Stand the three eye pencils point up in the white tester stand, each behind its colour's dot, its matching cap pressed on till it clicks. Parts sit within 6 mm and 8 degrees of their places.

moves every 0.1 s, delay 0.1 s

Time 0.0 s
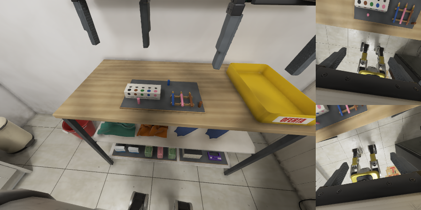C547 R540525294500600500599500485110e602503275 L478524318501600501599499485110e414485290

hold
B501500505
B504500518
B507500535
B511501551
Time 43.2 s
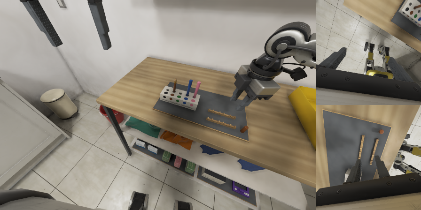C547 R574578320502600505496505400036e620527260 L458524315501600501599499485110e398492282

R521521482498519502500
R520521482498518501500
R518521484498517501500
R514520487498514501500
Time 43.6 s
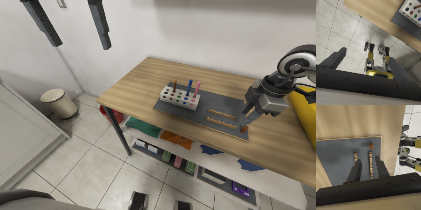C547 R583587312500600502469502405036e625531251 L458524315501600501599499485110e398492282

R508512493499508500500
R502504498499503500500
hold
hold
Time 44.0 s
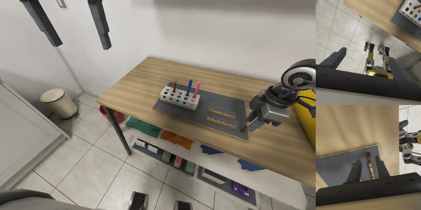C547 R586592309500600500459500409036e626532249 L458524315501600501599499485110e398492282

R500509500
R500517500
R500519500
R500515500
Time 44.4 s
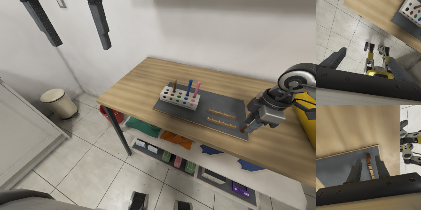C547 R586596309500600500459500409036e625533249 L458524315501600501599499485110e398492282

R499509500
hold
hold
R500500500500500500464
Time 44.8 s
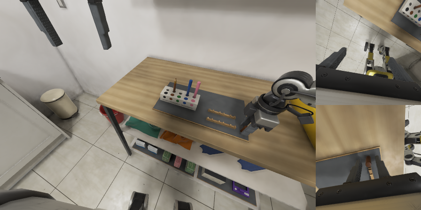C547 R586600309500600500459500409036e625534250 L458524315501600501599499485110e398492282

hold
hold
hold
R500497500
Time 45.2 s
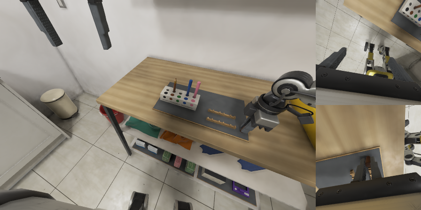C547 R586600309500600500459500409013e625534250 L458524315501600501599499485110e398492282

R499485501e500492501
R497470503500499500500
R491460507500496500500
R485457511500493500500
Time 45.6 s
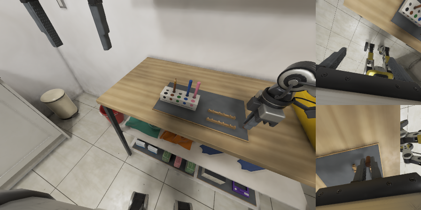C547 R584589311500600500462500408013e625531251 L458524315501600501599499485110e397492282

R479459517500492500500
R473464521500492500500
R468470525500492499500
R464476527500492500500e474485538
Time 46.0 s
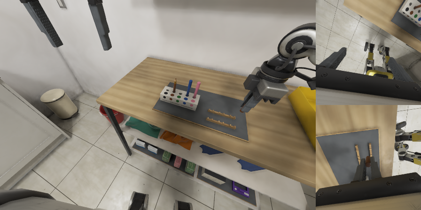C547 R573573319500600500473500404013e618525264 L458524315501600501599499485110e397492282

R462481529500492500500
R462485530500492500500
R460489531501492500500
R460492531501492500500
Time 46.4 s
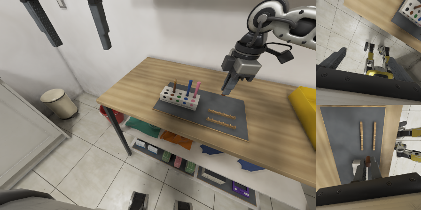C547 R556566332500600500485500401013e604520279 L458524315501600501599499485110e398492282

R460494531501492500500
R460495531501492500500
R460496531501492500500
R460497532500492500500
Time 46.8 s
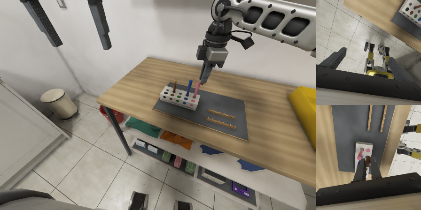C547 R538563345500600500497500400013e585519291 L458524315501600501599499485110e398492282

R460498532501492500500
R462500530501492500500
R470505524501493500500
R480509517501495500500
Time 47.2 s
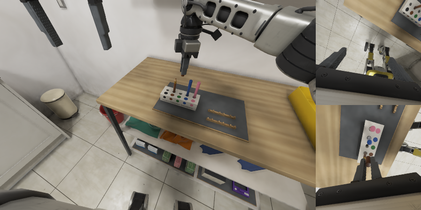C547 R522563357500600499508499400013e561519297 L458524315501600501599499485110e398492282

R491507510
hold
R500500500
hold
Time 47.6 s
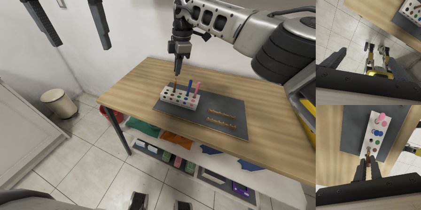C547 R520565359500600500510500401013e555520297 L458524315501600501599499485110e398492282

hold
R500507500
R499513500
R499516500
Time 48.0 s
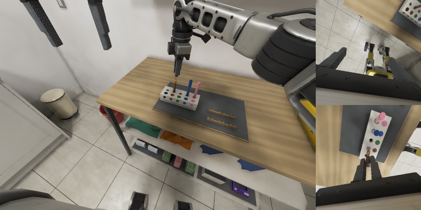C547 R519568359500600500510500401013e556521298 L458524315501600501599499485110e398492282

R500515500
R500514499
R500513500
R500513500
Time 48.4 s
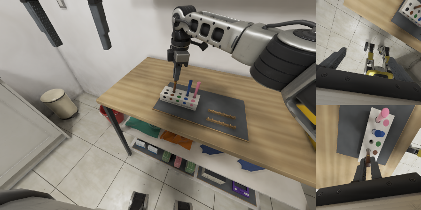C547 R519574359500600500510500401013e557524298 L458524315501600501599499485110e398492282

R500512500
R500507500
hold
R500507500
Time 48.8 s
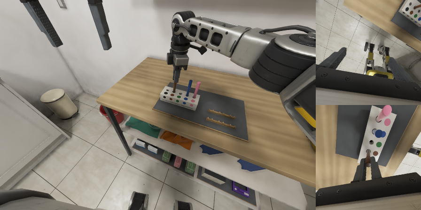C547 R519576360500600501510501401013e558525298 L458524315501600501599499485110e398492282

hold
R500506500
R500501500
R500495500
R500495500
R500496500
hold
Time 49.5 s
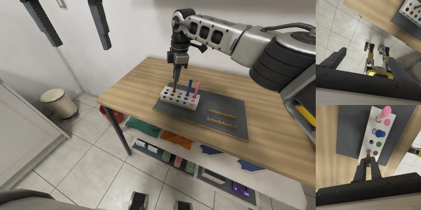C547 R519574359500600500510500401013e557524298 L458524315501600501599499485110e398492282

hold
R500503500
R500506499500500500514
R500505500500500500510
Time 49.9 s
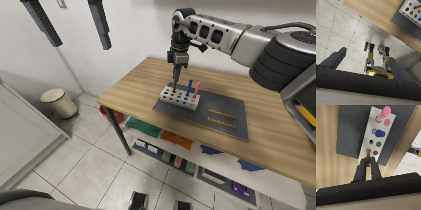C547 R519575359500600500510500401013e557525298 L458524315501600501599499485110e398492282

hold
R500500500
R500498499
R500489499
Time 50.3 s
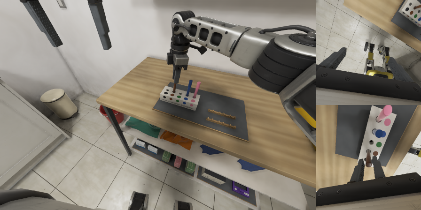C547 R519576359500600500510500401023e558525298 L458524315501600501599499485110e398492282

R500478497
R499469491
R498465485
R496468477
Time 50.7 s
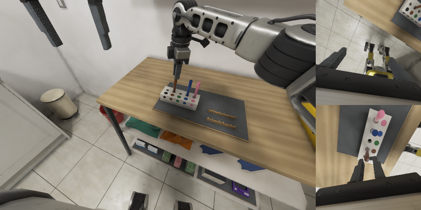C547 R519565356500600501510501401023e560519297 L458524315501600501599499485110e398492282

R495474471499500500537
R496482470
R496489473
R497495483
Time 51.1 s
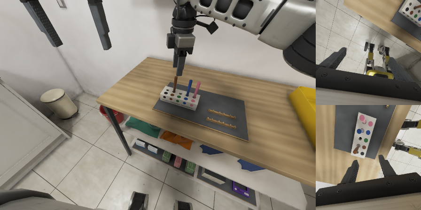C547 R517555345500600500510500401060e569514295 L458524315501600501599499485110e398492282

R499498494
hold
hold
hold
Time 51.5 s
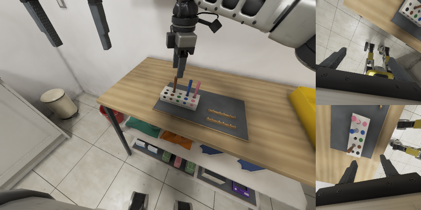C547 R517554342500600500510500401060e570514295 L458524315501600501599499485110e398492282

hold
hold
hold
hold
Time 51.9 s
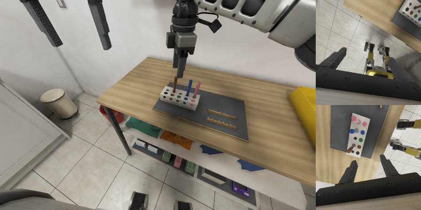C547 R517554342500600500510500401060e570514295 L458524315501600501599499485110e398492282

hold
hold
hold
hold
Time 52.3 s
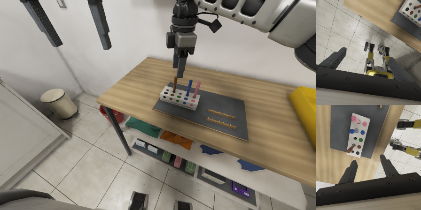C547 R517554342500600500510500401060e570514295 L458524315501600501599499485110e398492282

done
